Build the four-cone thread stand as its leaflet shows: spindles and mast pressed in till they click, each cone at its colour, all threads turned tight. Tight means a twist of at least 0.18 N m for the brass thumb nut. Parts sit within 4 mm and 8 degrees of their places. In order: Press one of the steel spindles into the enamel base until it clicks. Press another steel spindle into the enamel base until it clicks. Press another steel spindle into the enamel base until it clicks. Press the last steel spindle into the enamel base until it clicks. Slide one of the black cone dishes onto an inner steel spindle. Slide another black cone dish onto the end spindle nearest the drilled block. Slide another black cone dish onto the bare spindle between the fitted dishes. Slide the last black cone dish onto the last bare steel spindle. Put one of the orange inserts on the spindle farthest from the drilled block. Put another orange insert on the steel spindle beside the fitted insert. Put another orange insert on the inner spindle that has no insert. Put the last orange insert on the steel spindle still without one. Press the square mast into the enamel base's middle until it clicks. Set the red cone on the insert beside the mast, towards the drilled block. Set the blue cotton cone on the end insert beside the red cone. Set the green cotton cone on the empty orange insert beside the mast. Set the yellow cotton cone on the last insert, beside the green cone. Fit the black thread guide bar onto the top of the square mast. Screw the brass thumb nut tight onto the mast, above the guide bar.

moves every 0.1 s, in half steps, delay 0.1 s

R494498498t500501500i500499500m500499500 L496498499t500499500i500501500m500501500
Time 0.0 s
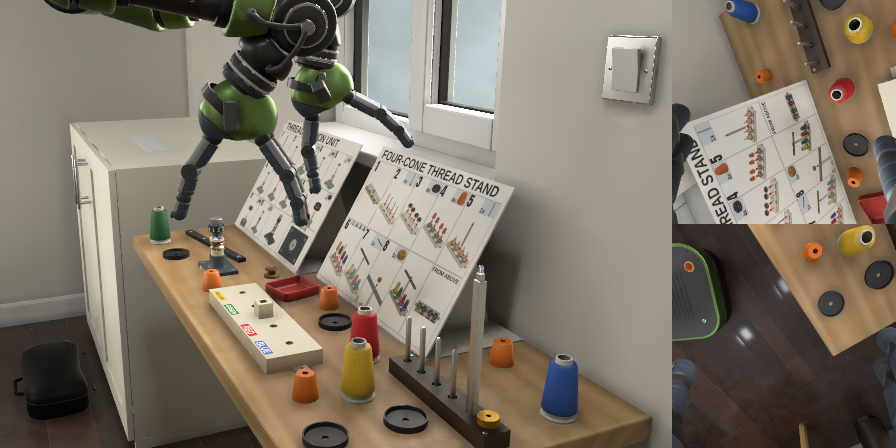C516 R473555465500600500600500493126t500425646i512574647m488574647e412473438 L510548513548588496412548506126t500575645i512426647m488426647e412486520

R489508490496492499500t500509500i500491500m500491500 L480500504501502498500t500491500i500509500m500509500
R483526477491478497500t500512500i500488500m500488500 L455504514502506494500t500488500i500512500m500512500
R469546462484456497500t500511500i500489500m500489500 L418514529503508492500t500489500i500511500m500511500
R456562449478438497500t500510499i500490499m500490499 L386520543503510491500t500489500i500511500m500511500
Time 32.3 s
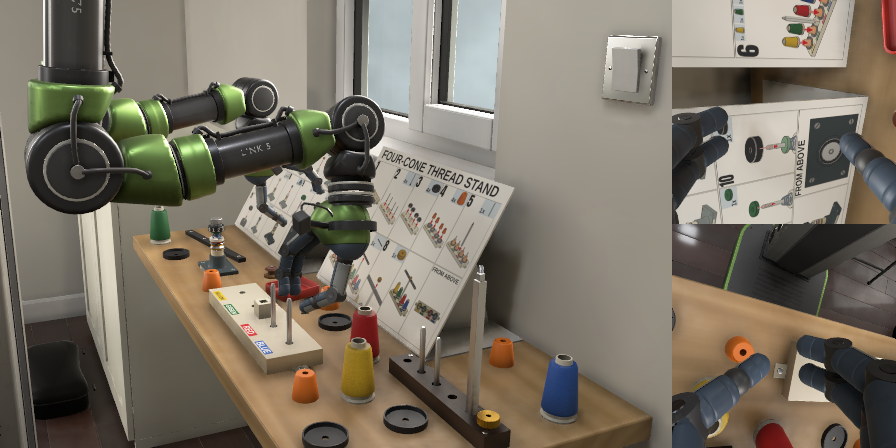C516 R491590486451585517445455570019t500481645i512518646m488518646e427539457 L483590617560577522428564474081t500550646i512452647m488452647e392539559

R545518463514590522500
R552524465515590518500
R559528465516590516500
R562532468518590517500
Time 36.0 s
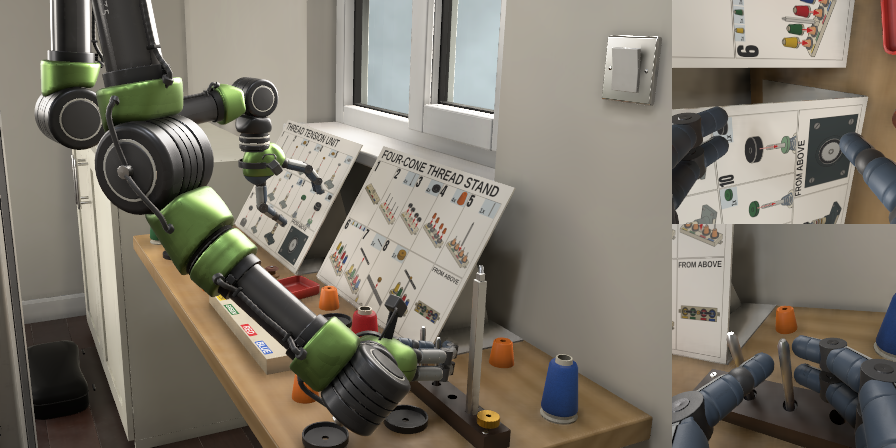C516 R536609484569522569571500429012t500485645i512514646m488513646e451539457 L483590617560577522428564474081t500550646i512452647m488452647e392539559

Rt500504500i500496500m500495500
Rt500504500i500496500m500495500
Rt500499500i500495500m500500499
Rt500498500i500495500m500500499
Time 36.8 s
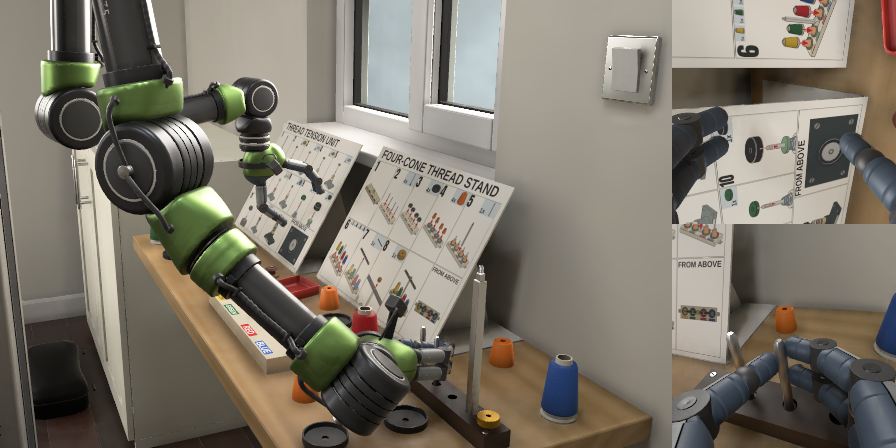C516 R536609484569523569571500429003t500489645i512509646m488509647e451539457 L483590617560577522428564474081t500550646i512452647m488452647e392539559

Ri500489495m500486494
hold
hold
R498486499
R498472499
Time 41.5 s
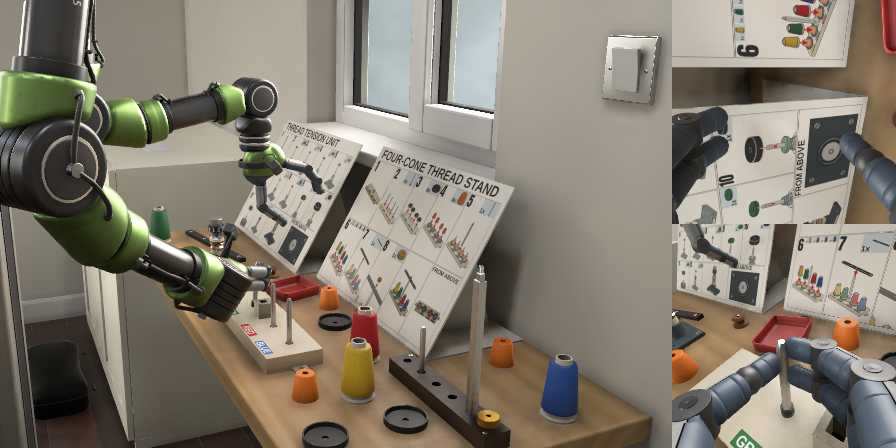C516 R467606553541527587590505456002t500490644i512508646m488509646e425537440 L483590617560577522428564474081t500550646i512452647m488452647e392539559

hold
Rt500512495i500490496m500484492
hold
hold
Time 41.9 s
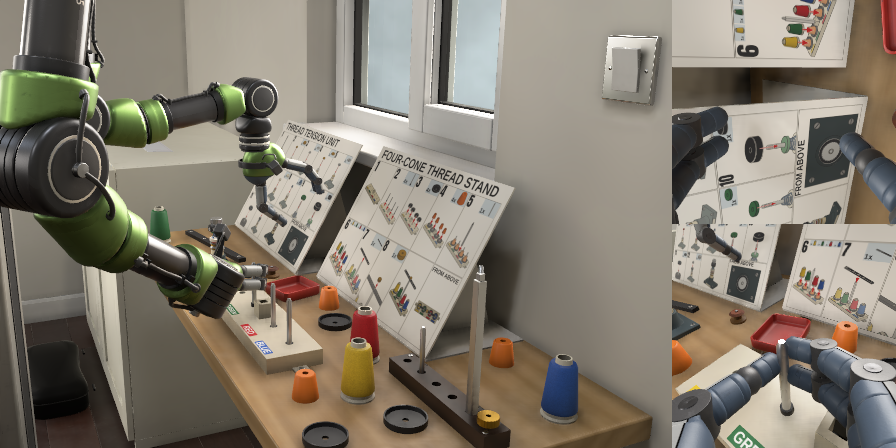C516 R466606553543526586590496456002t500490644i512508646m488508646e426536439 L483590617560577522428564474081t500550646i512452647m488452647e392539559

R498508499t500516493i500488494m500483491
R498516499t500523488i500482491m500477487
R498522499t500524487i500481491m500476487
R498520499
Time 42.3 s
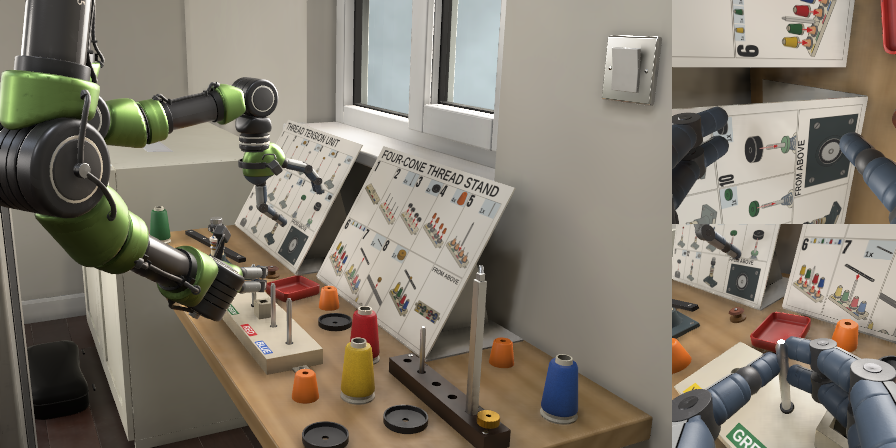C516 R466608553543526586590497456001t500490645i512508646m488508646e426537440 L483590617560576522428564474081t500550646i512452647m488452647e392539559

Rm500476487
Rt500524486i500481490m500479490
hold
hold
Rt500513494i500490495m500489495
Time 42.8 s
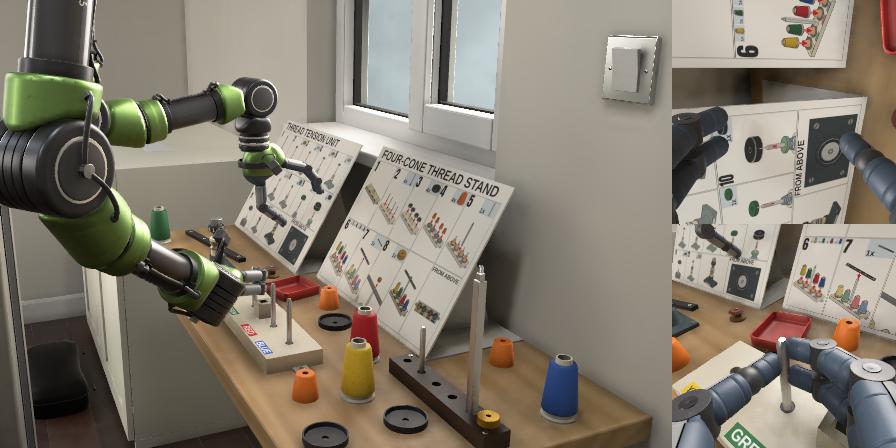C516 R466608554543525587590496456001t500491644i512508646m488509646e427537441 L483590617561576522428564474081t500550646i512452647m488452647e392539559

R499512497t500499500i500499500m500499500
R499508497t500498500i500501500m500501500
R499502497t500497500i500502500m500502500
Rt500497500i500503499m500503499
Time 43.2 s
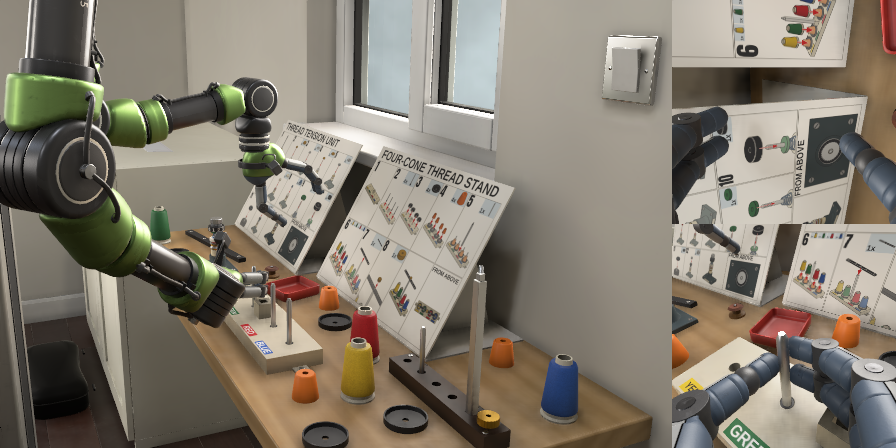C516 R466609554543526586590497456005t500488644i512510647m488511647e427537441 L483590617560577522428564474081t500550646i512452647m488452647e392540559

R498494495t500495501i500506500m500506500
R489490482t500495501
R484484467t500496501i500505501m500505501
R490472469i500503500m500503500
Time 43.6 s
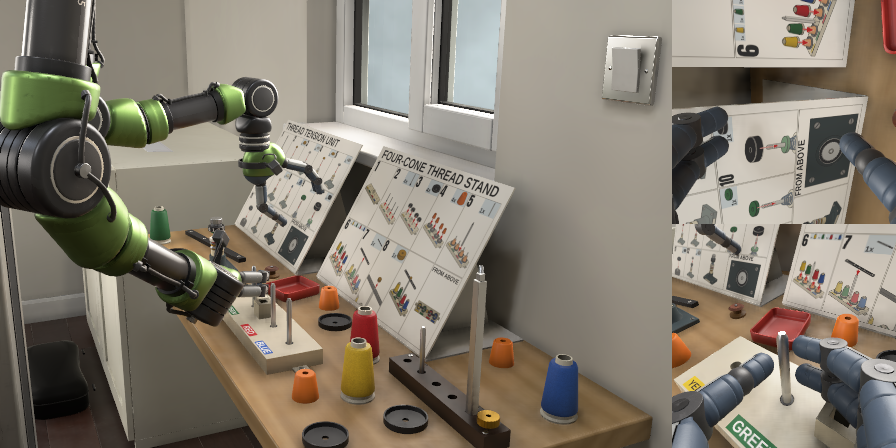C516 R465608552543527586590497456015t500483645i512515646m488516647e426537440 L483590617560576522428564474081t500550646i512452647m488452647e392540559

R503458480t500498500
R522444493500500500500
R540432499499500502500t500499500i500501500
R565422495
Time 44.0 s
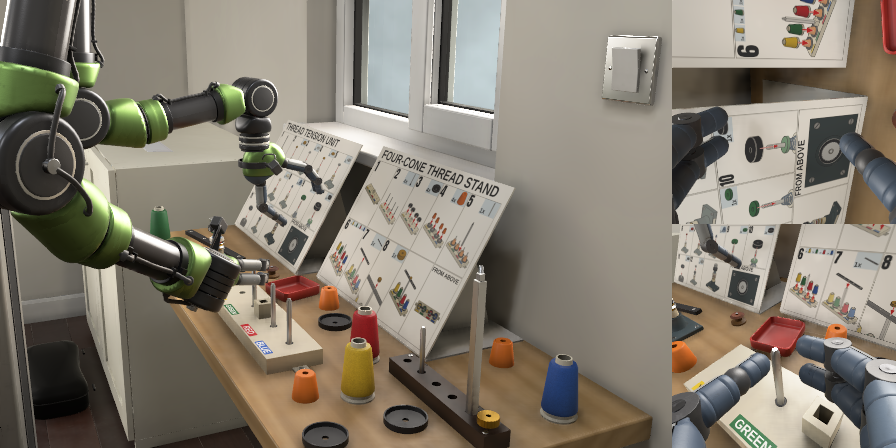C516 R466601548543527586590497456020t500481645i512517646m488518647e421534434 L483590617560576522428564474081t500550646i512452647m488452647e392539559

R589422482497498503500
R607442454
R615468430497500503500
R612496408
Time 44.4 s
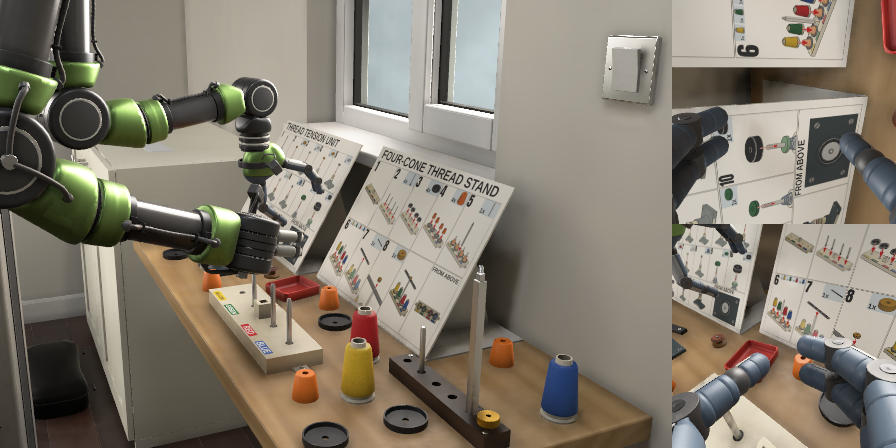C516 R482588543541529586591498458020t500481645i512518646m488518647e413534441 L483590617561576522428564474081t500550646i512452647m488452647e392539559

R605518397497500503500
R597532392
R588538391
R580542390499502502500
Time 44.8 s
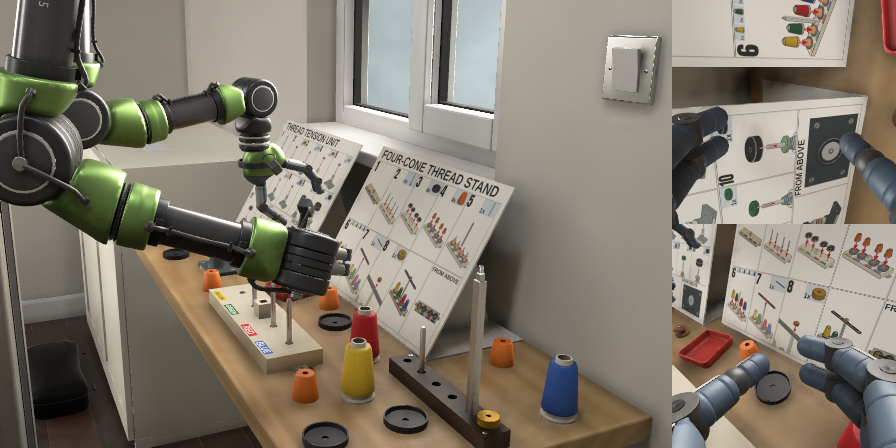C516 R501591525540531586591499458020t500481645i512518646m488518647e416537457 L483590617560576522428564474081t500550646i512452647m488452647e392539559

R576544389
R575544386
R575542386497500501500
R568536394
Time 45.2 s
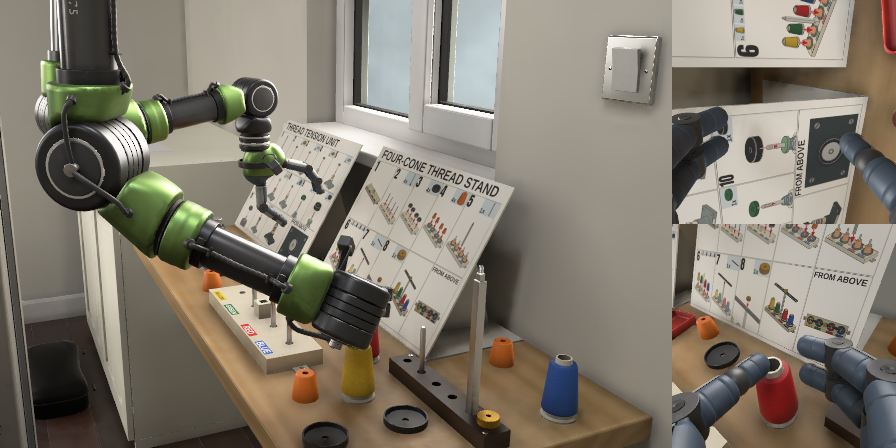C516 R515599505541531586590500457020t500481645i512518646m488518647e432540463 L483590617560577522428564474081t500550646i512452647m488452647e392539559

R560530404
R551522420
R543516437
R533512467
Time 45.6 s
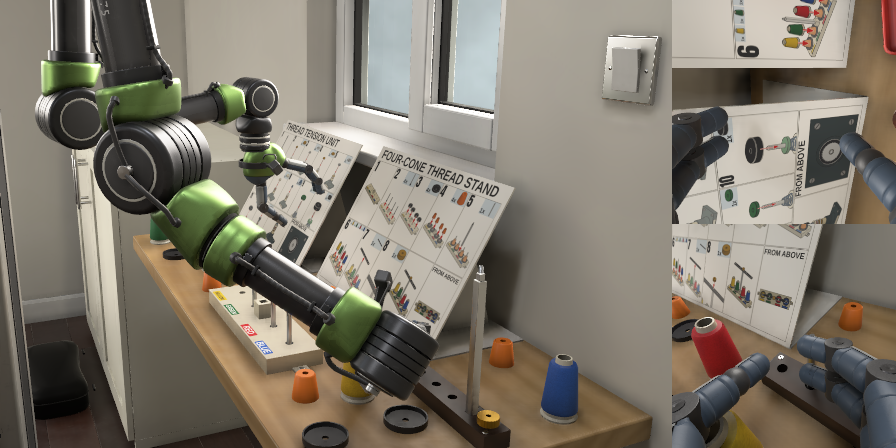C516 R525605488540532586591500458020t500481645i512518646m488518647e450539458 L483590617560577522428564474081t500550646i512452647m488452647e392539559

R525510496
R514506509
hold
R499500502
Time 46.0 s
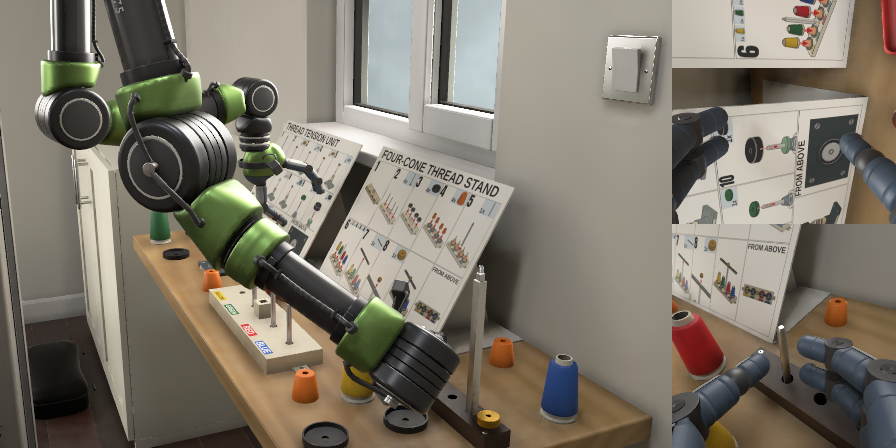C516 R530607486540532586591500458020t500481645i512518646m488518647e458538454 L483590617560577522428564474081t500550646i512452647m488452647e392539559

hold
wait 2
R504506518499500502500
R512512534
R514512539
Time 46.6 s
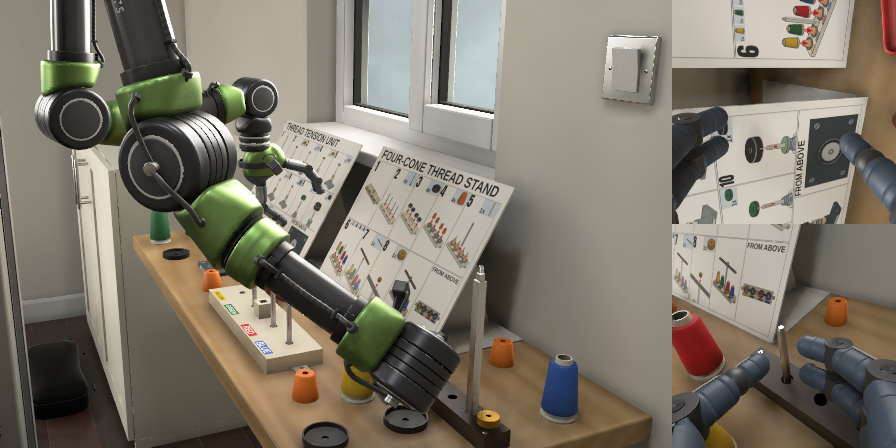C516 R530607487540532586591500458020t500481645i512518646m488518647e458538455 L483590617560577522428564474081t500550646i512452647m488452647e392539559

R513510530
R507504517
hold
hold
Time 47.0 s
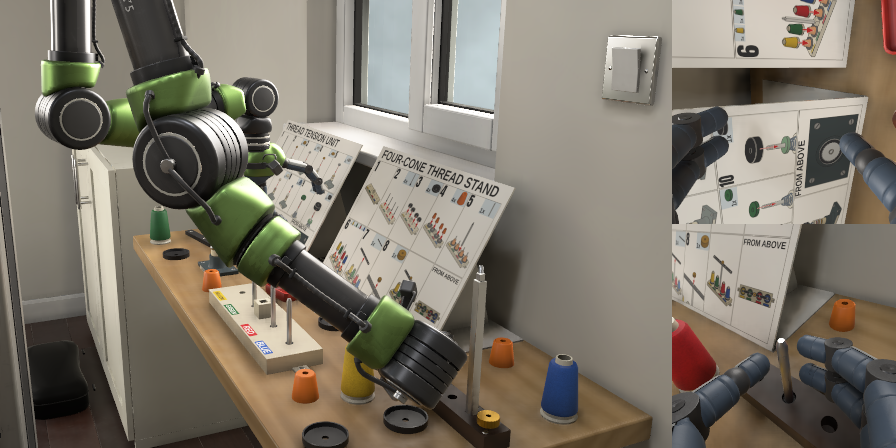C516 R533609492540533586591500458020t500481645i512518646m488518647e461537455 L483590617560577522428564474081t500550646i512452647m488452647e392539559

Rt500504500i500496500m500496500
Ri500495500m500495500
Rt500504500m500495500
Rt500504500i500495500m500495500
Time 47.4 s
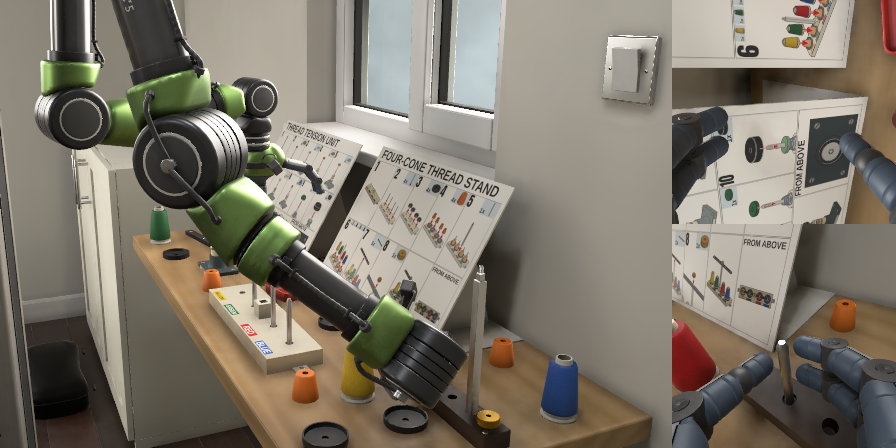C516 R533609493540533586591500458013t500484645i512515646m488515647e461537455 L483590617560577522428564474081t500550646i512452647m488452647e392539559

Rt500504500i500495500m500495500
Rt500504500i500495500m500495500
Rt500504500i500495500m500495500
Rt500499500i500495500m500500499
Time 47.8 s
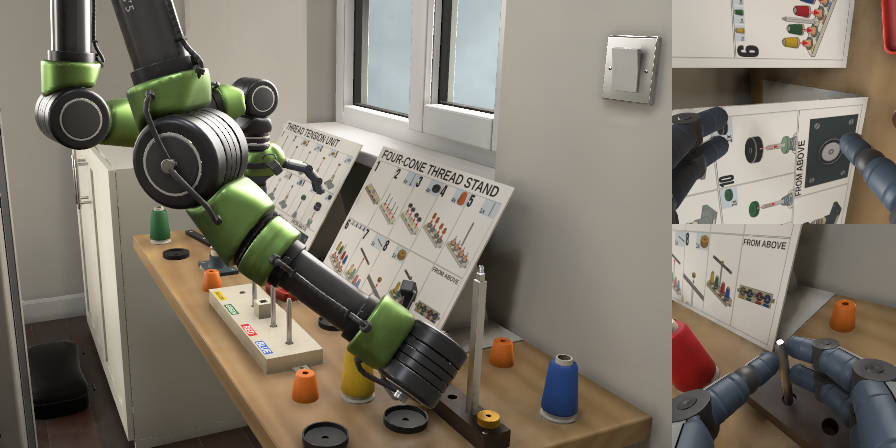C516 R533609493540533586591500458005t500488646i512510647m488510647e461537455 L483590617560577522428564474081t500550646i512452647m488452647e392539559

Rt500503499i500498499m500497499
Rt500510496i500494497m500492497
Rt500516492i500491495m500488495
Rt500516492i500489494m500488494
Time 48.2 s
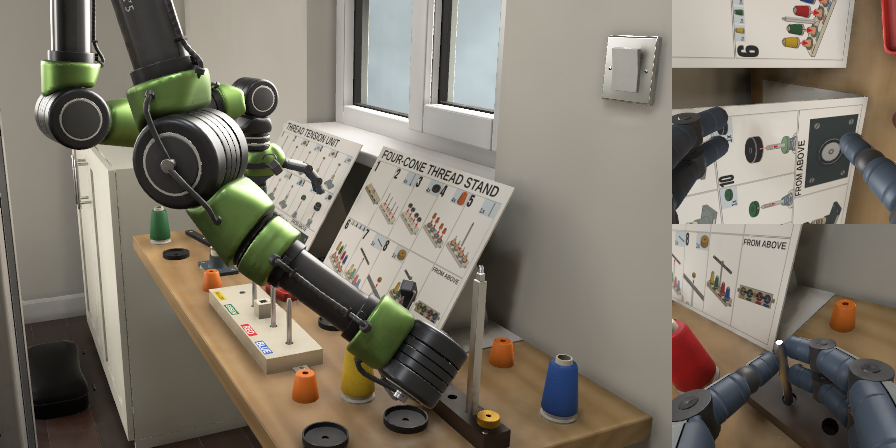C516 R533609493540533586591500458003t500489645i512508647m488509647e461537455 L483590617560577522428564474081t500550646i512452647m488452647e392539559

Ri500488495m500487495
Ri500488495
Rm500487495
Rt500514494m500486494
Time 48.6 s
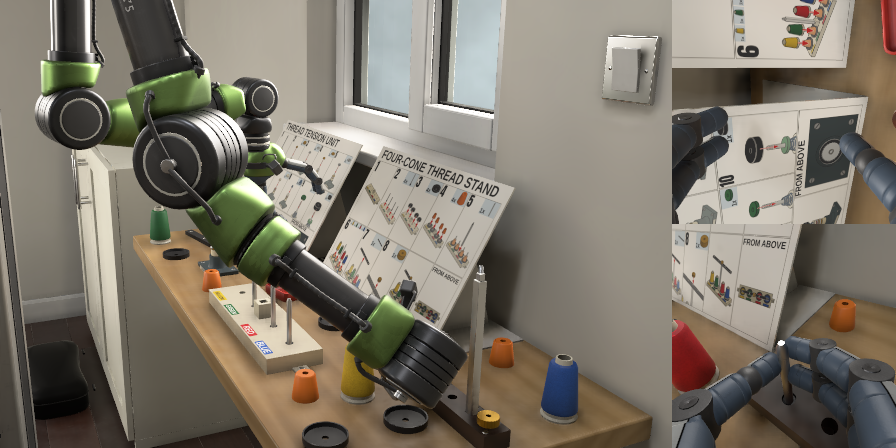C516 R533609492540533586591500458001t500490644i512508646m488509647e461537455 L483590617560577522428564474081t500550646i512452647m488452647e392539559

hold
hold
R497486501
R497472501
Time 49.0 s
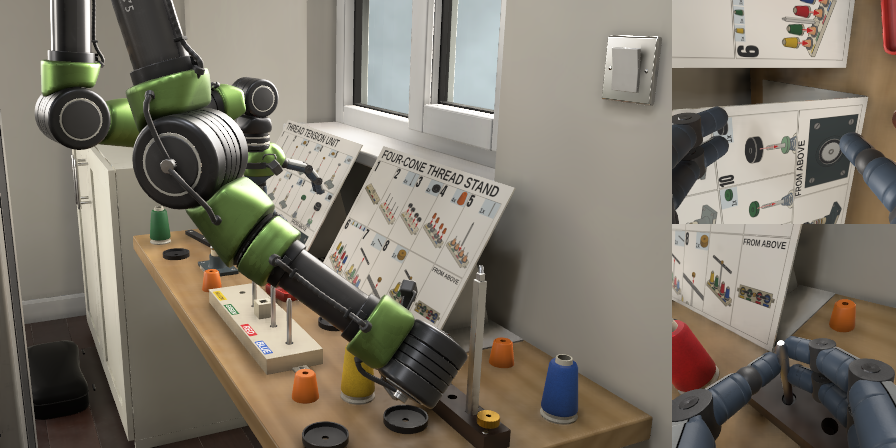C516 R533609492540533586591500458001t500490645i512508646m488509647e461537455 L483590617560577522428564474081t500550646i512452647m488452647e392539559

R497460501
R497452503
R492436516501496498500
R486418535499492497500
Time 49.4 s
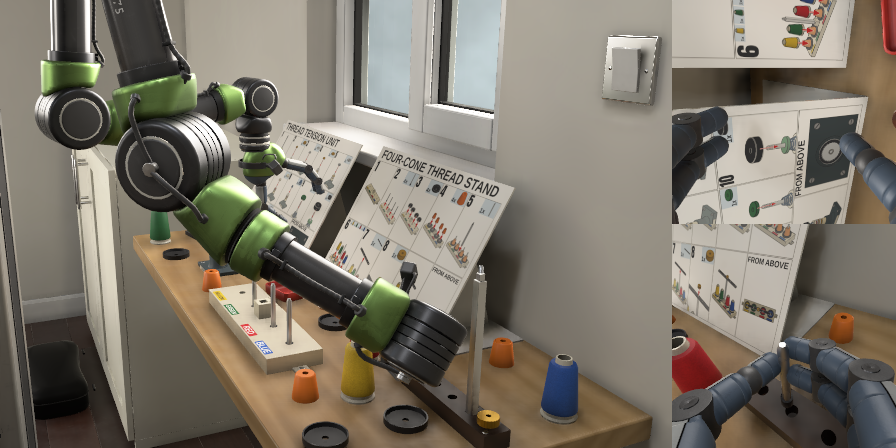C516 R532602493540533585591500458001t500490645i512508646m488508647e456538457 L483590617560576522428564474081t500550646i512452647m488452647e392539559

R472410564497486497500
R456412591498482495500
R443426611498476495500
R435442621497470497500
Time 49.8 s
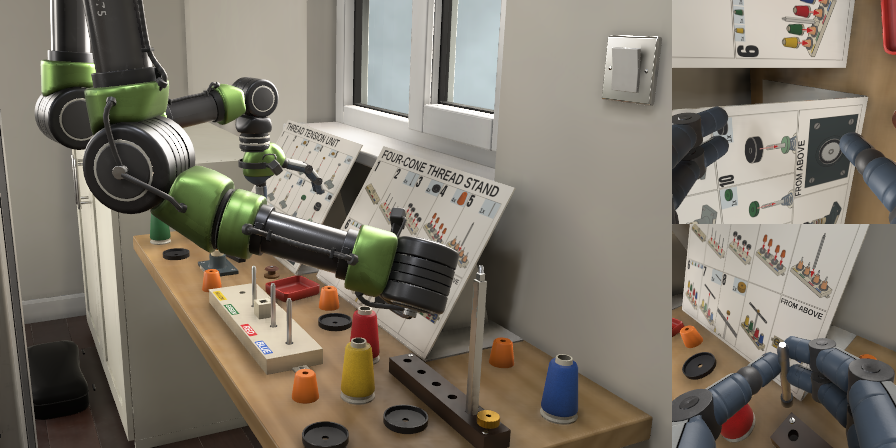C516 R527587505533535588594497466001t500490645i512508646m488508647e445540461 L483590617560577522428564474081t500550646i512452647m488452647e392539559

R428462628496464499500
R424478628497462501500
R416494626497458503500
R412504620496456507500
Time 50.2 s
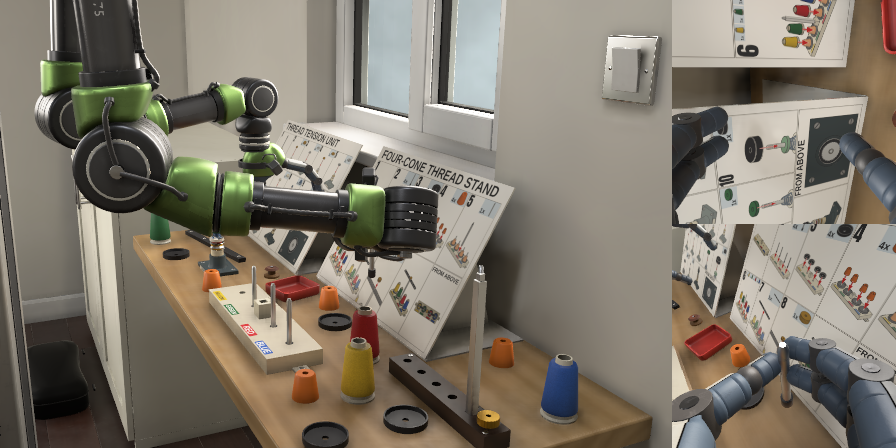C516 R514580528514537592599497486001t500490645i512508646m488508647e441540462 L483590617560577522428564474081t500550646i512452647m488452647e392539559

R404516613495454509500
R396524606496454511500
R390532598496454511500
R386538592496454511500
